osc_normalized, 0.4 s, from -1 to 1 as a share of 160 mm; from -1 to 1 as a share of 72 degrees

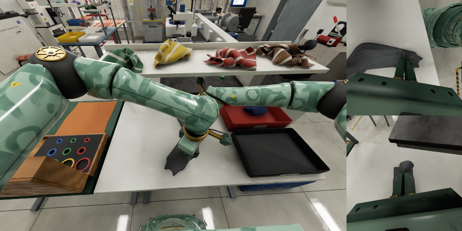R 624 -105 91, 62 33 -71, 45 -89 -2, 4. L 359 -77 99, 0 0 -100, -80 60 0, 4. Base. Head -3 48. Camera 172 -5 505, 67 -3 -74, -5 -100 0

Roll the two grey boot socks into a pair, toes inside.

[0.001, -0.021, -0.003, 0.000, 0.000, 0.000, 0.90, 0.002, -0.023, -0.003, 0.000, 0.004, 0.000, 1.00, 0.000, 0.000, 0.000, 0.000, 0.000]
